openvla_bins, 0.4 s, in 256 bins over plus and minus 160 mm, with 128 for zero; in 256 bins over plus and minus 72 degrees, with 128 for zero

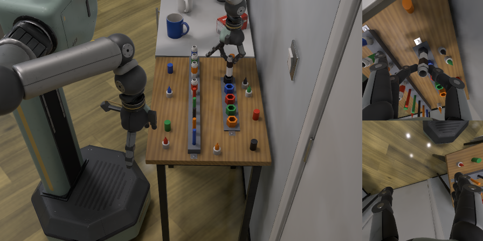R -119 61 1176, 1 69 73, 25 -70 66, 126, tips 0 -75 145, 23 74 147, 0 74 147, -23 74 147. L 192 -243 1645, 0 69 73, 85 37 -36, 16, tips 0 19 144, 23 -83 144, 0 -15 146, -23 -87 142. Base. Camera 1156, -1 -69 -73

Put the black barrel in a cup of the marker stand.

128 128 128 128 128 128 255 128 128 128 128 128 128 128 128 128 128 128 128 129 130 131 129 127 129 2 128 128 128 128 128 128 128 128 128 128 128 128 128 128 128
